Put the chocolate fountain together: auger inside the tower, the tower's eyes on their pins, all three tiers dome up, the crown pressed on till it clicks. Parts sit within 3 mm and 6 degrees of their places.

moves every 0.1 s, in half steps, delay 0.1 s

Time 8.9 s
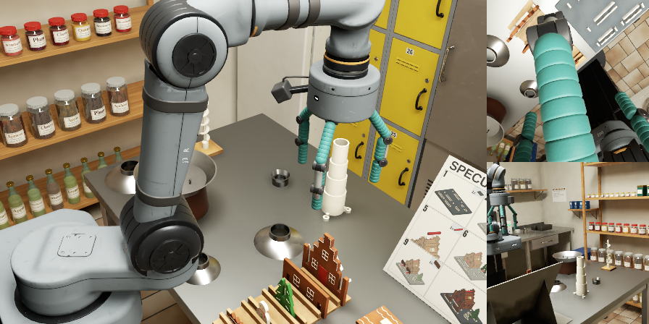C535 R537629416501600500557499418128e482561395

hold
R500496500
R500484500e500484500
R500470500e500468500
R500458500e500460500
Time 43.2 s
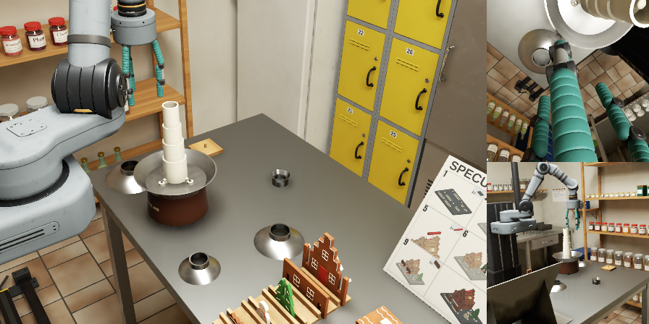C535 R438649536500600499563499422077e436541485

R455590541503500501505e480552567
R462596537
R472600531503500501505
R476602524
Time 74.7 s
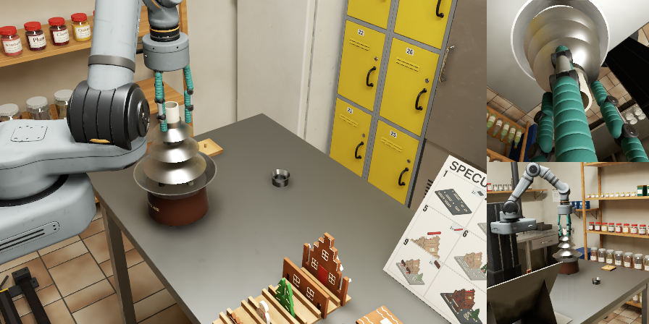C535 R460653515501600498563498422062e453545468

R500496500
R500474500
R500448500
R500436500
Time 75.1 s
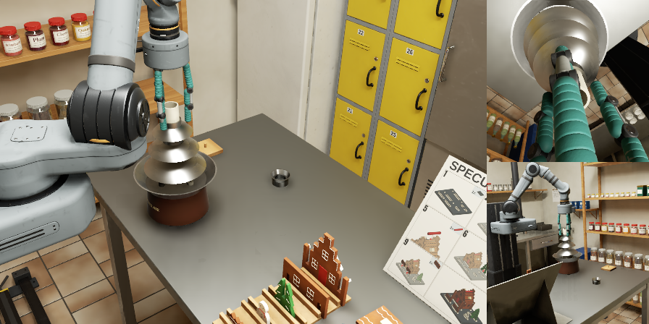C535 R460651515501600499563499422062e453544467

R500436500
R509446505
R520462510500500500504
R542486520502500499500
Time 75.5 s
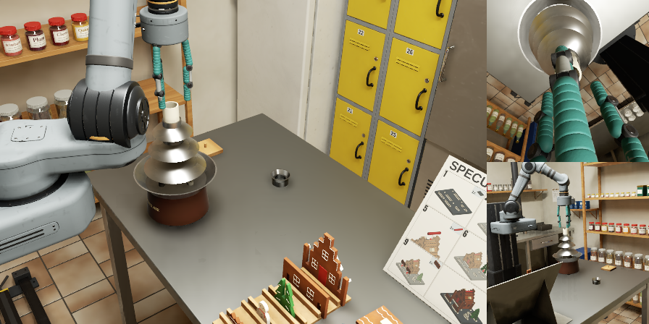C535 R461636515501600499563499422062e452539462

R561508527503500496506e525522521
R575532533503500496500
R582548535503500496503
R583560536505500496500
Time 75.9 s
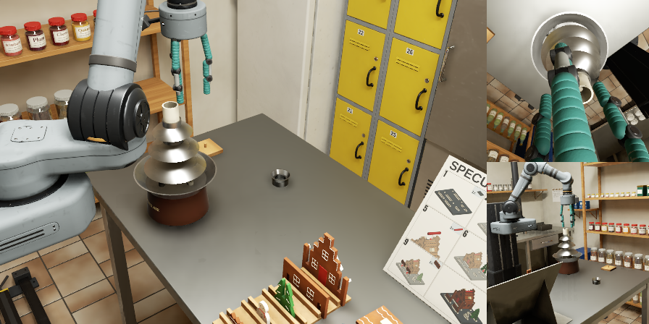C535 R472638520502600500563499422069e457543466

R578564534506500495503
R575566533
R574568532505500497503
R572570532506500495500
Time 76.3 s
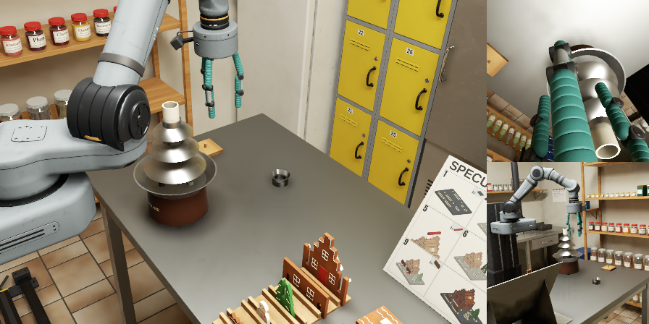C535 R490652527504600502563499422075e467553476

R571572533506500495504
R568574532506500495500
R567576531506500495503
R564578530
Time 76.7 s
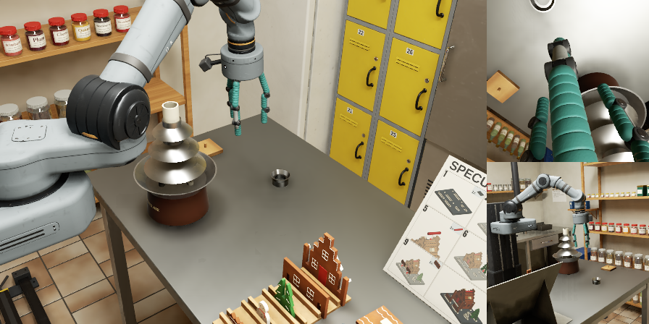C535 R505668534506600505563500422082e476566484

R564582530505500496504
R560584529
R555586527505500496503
R549588526506500495500
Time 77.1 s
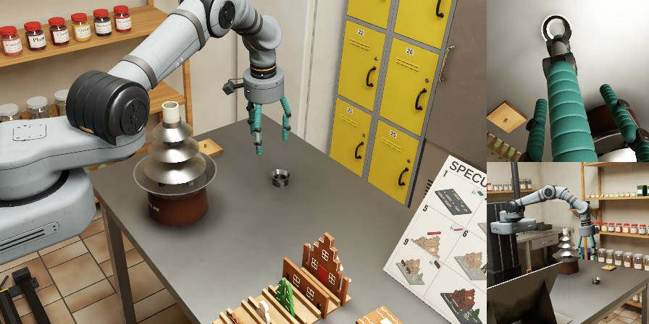C535 R521688540507599507563501422089e486589493

R543586522
R529570515
R516552510
R507528506
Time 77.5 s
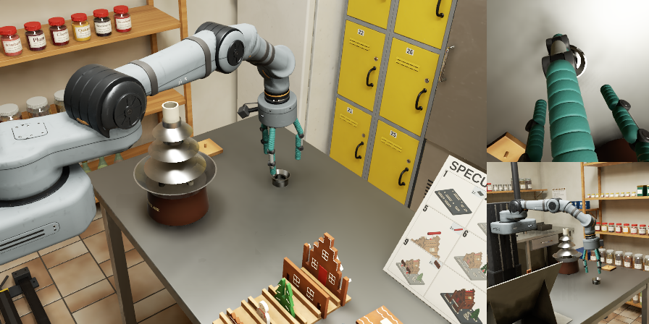C535 R528703543508599509563501422090e488604496

R501508502504500498503
hold
hold
hold
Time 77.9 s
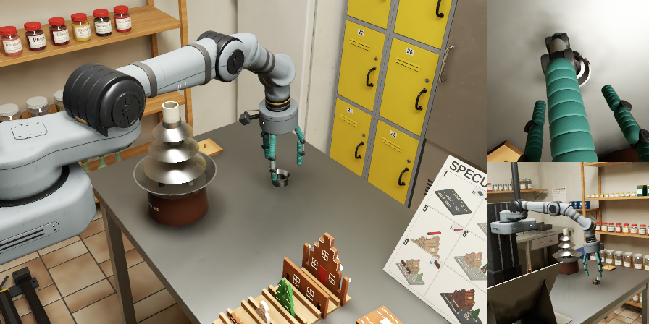C535 R529707544509599510563502422093e488607495

hold
hold
R504514498500500500496
R504528498500500500490
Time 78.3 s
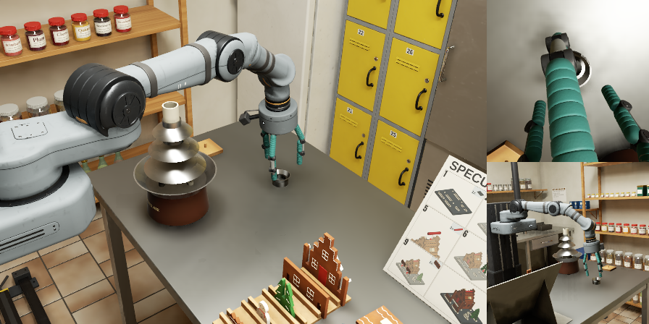C535 R529707544509599510563502422093e488608496

R503528501
R501520502499500498491
R500516500
R500514500500500500492
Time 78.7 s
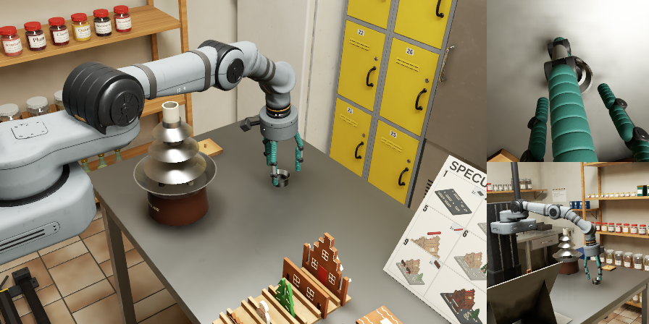C535 R529712544510599510563501422077e488613496

R500514500
R503512501500500500460
R500510500500498500460
R500506500502500499460
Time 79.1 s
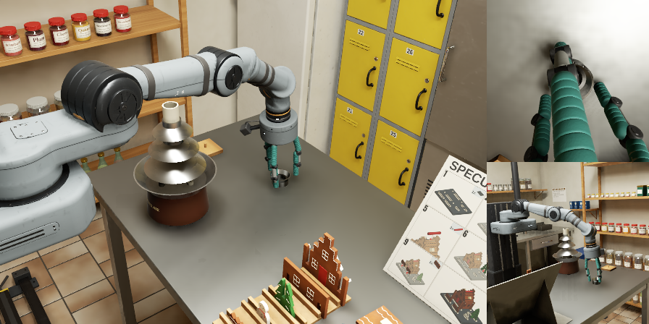C535 R529715544509599510563502422069e487616496

R502502499502500499460
R502502499500500500460
R501502502500500500490
R499502503500500500490
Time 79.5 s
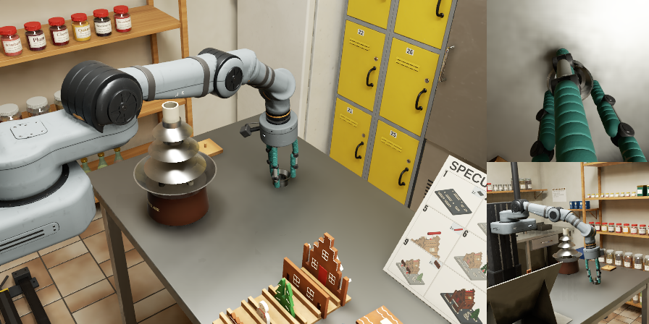C535 R529716543509599510563502422054e487617496

R498502501500500500490
R500502500
hold
hold
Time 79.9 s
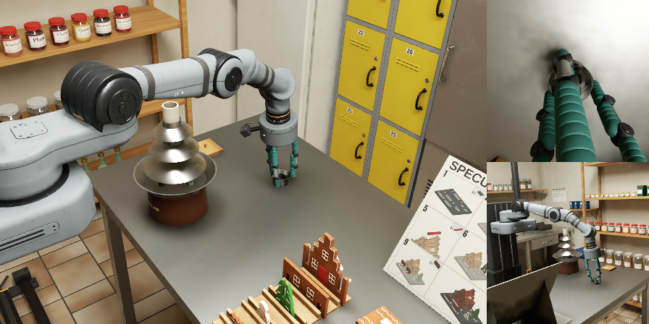C535 R529716544509599510563502422053e487617496

R497478499
R495452498
R488424492
R474410486e497404479
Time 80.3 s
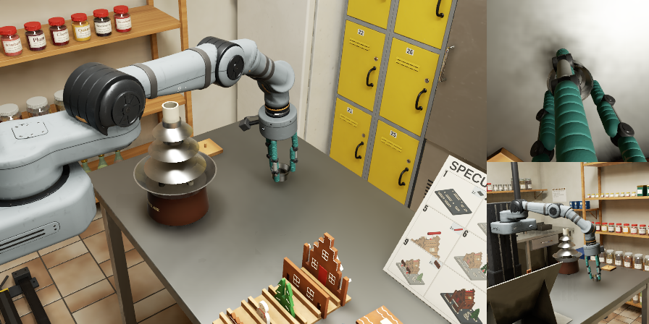C535 R529709544510599510563502422053e488610496

R463404482e487400473
R455406479e480406472
R450408477
R445412477
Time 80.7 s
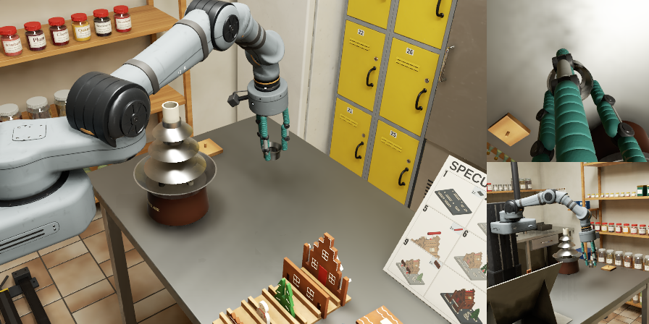C535 R520688540510599511563502423053e485588490

R442414474
R439416473
R436418472
R436420472
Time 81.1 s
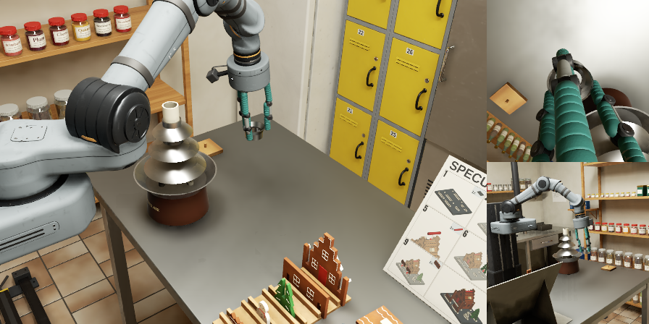C535 R508669535510599511563502423053e477569482

R434422471
R432424472
R429426471
R428430469
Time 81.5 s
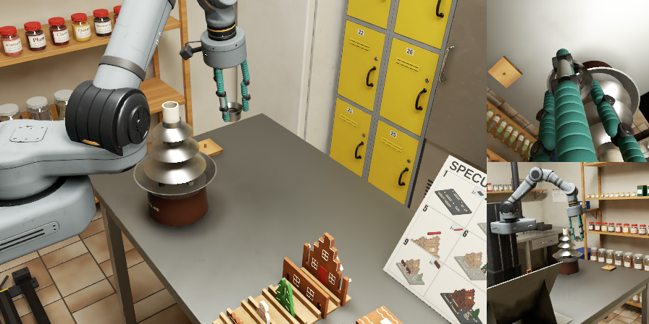C535 R493652529510599511563502423053e467554472

R426432468
R423434467
R420440466
R419448467
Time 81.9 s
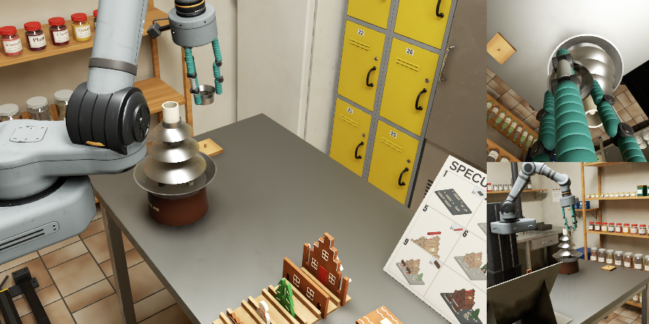C535 R474636521510599511563503422053e455540458

R424466469
R435486473
R457510483
R479526492
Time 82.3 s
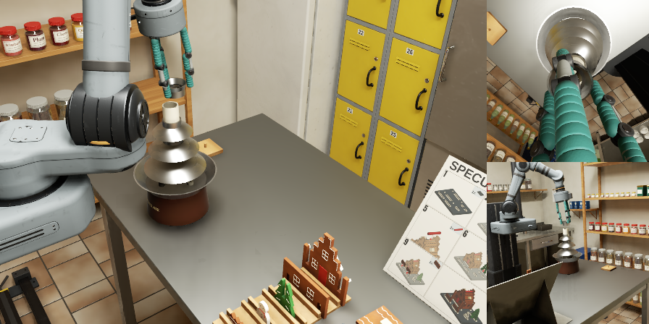C535 R461632515510599511563502422053e450537452

R493524499
R498512501
R499506498
R499504498
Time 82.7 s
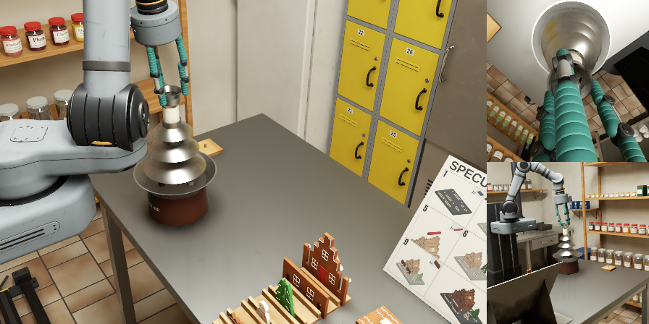C535 R460636515509599510563502422053e449537453

hold
hold
hold
R501502502
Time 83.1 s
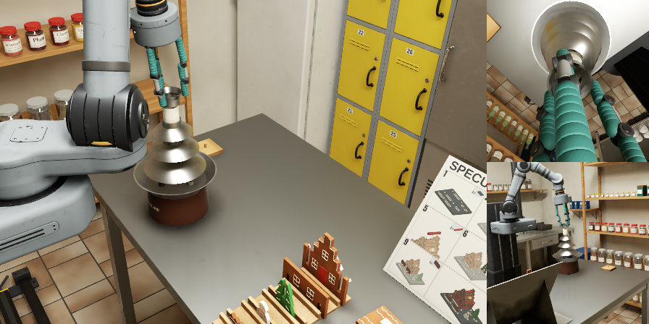C535 R460636515509599510563502422053e449537453

hold
R500506500
R500512500
R500514500
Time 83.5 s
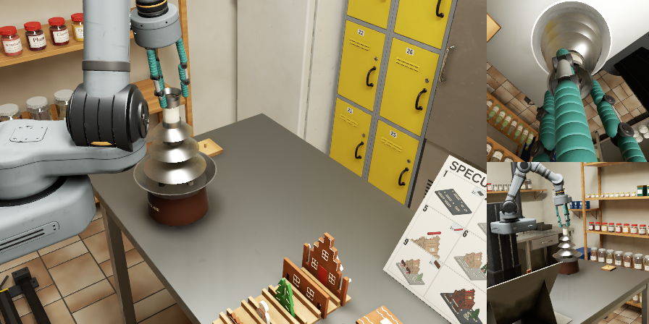C535 R460637515509599510563502422053e449537454

R500514500
hold
hold
hold
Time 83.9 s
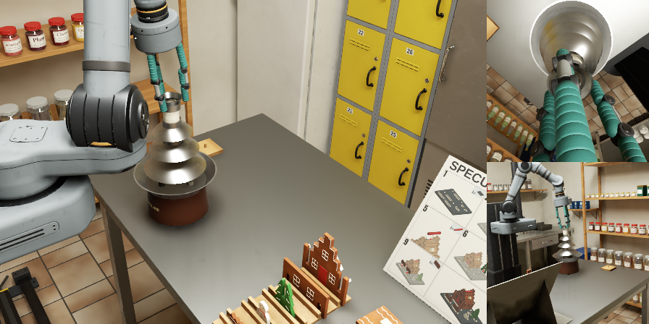C535 R460640515509599510563502422053e450538455

R500506500
R500514500
R500518500
R501518502e502514504
R503520501e502512508
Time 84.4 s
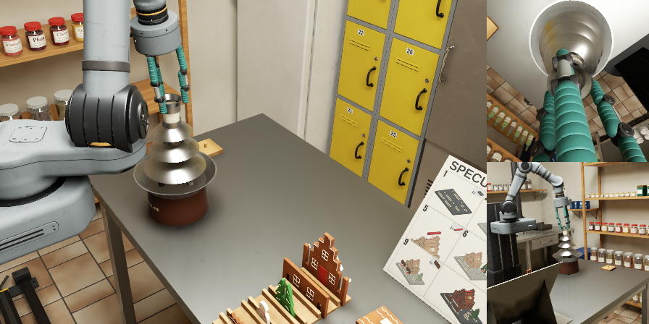C535 R459641515510599511563503423053e450539455

Re502506508
hold
hold
R500506500
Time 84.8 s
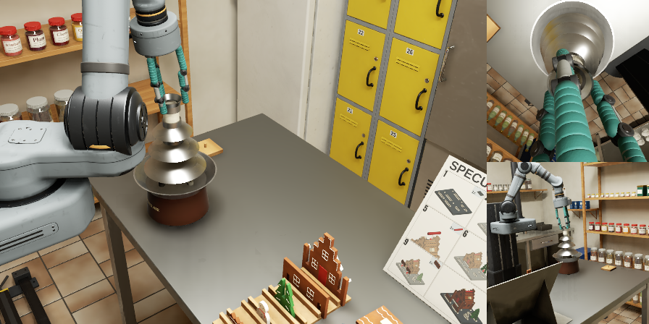C535 R459641515510599512563503423053e450539455

R500496500
R500494500
hold
hold
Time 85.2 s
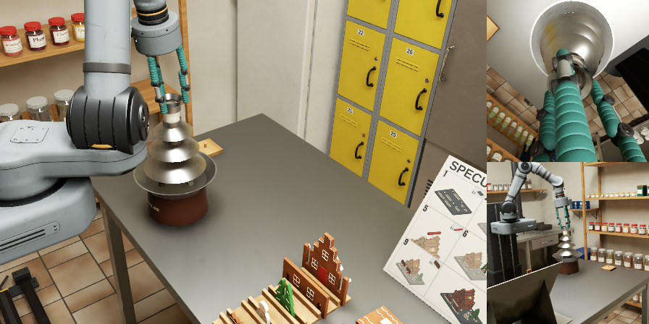C535 R460641515509599511563502423053e450539455

R499500498
R500504500498500501520
hold
R500502500
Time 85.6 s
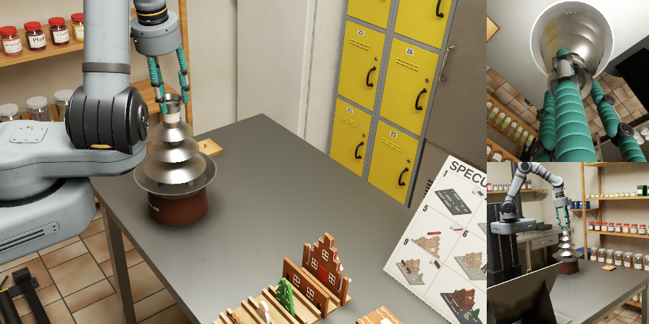C535 R460641515510599511563502423055e450539455

hold
hold
hold
R500496500
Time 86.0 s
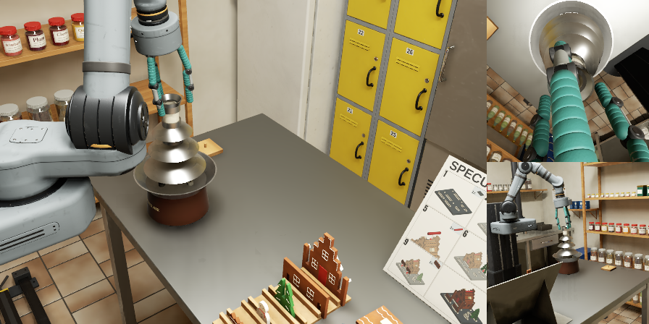C535 R460641515509599510563502423074e450539455

R499476498
R497456495500500500509
R491446485
R484448474500500500521
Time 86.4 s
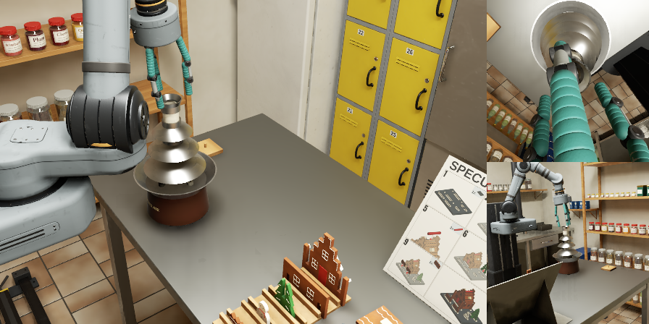C535 R459635514509599511563502422075e449538453

R479452465
R478454462498500501515
R481462469
R485476478
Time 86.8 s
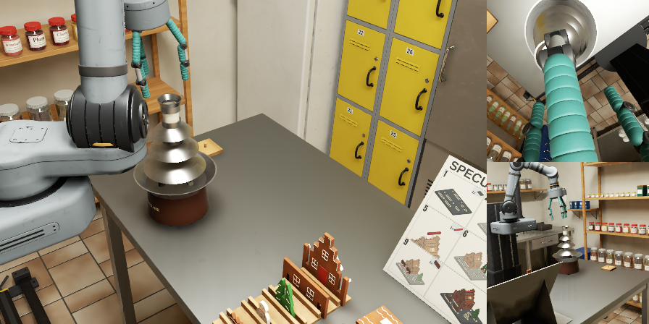C535 R455624507509599511563503423100e448534443

R493490490
R498498496
hold
hold
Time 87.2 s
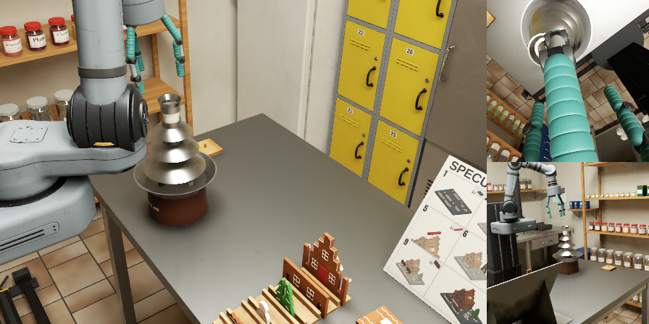C535 R453622505509599510563502423100e448533439

hold
hold
hold
hold
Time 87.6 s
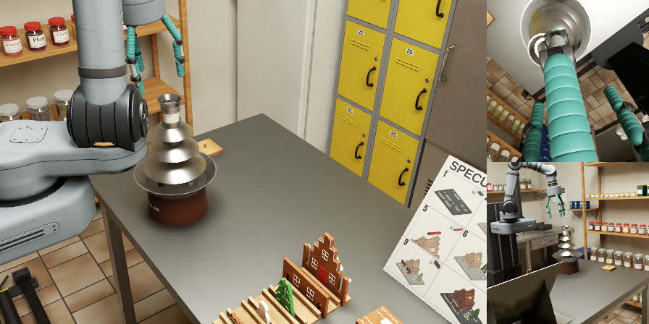C535 R453622504509599510563502422100e448533440

hold
hold
hold
hold
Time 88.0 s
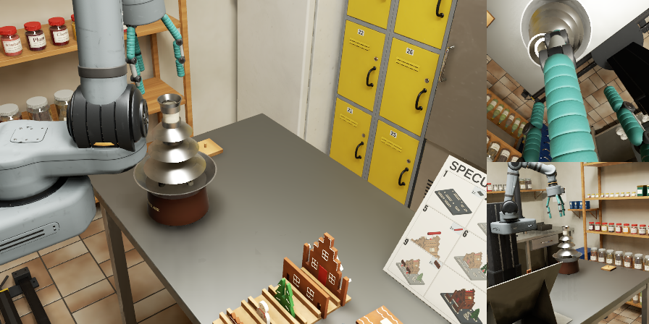C535 R453622504509599510563502422100e448533440

done
